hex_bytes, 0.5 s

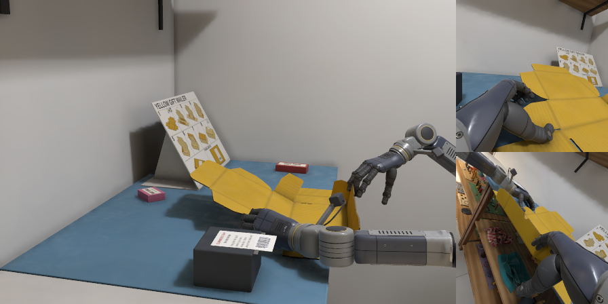R 405 399 1291, -31 94 -13, -85 -33 -41, 89, tips 15 -6 124, 21 99 125, 4 97 126, -12 108 119, -29 98 106. L 94 415 1074, -13 52 85, 88 46 -14, 66, tips 34 -4 121, 21 -85 125, 4 -85 125, -12 -85 122, -28 -87 109. Base. Camera 1253, 0 21 98, 100 -1 0

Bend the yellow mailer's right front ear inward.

7F380A80180080080001680080080080080080080080080080080080080180E7F37F97ED8048008008004DC800800800800800800800800800800800800800800800800800800
